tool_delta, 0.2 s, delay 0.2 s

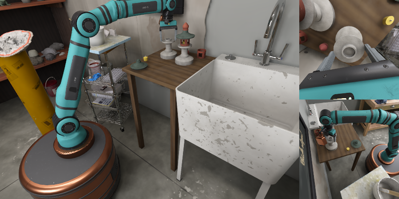R 109 357 1264, 0 100 0, -100 0 -3, 92. Camera 1326, -4 57 82, 100 7 0

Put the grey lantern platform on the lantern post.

R519556463500499513490
